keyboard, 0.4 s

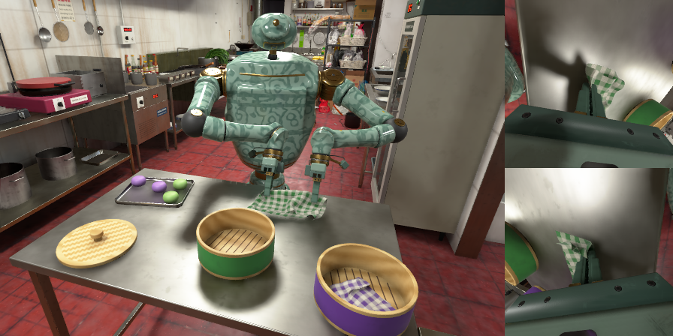R 62 527 939, -14 89 -44, 26 46 85, 3. L 221 527 897, -13 89 -43, -25 -45 -85, 2. Base. Camera 554, 1 42 91, 100 -1 0

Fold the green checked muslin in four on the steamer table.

R> d5 w18 i2 l1 z19 L> d5 f1 w17 i2 q1 l1 z20
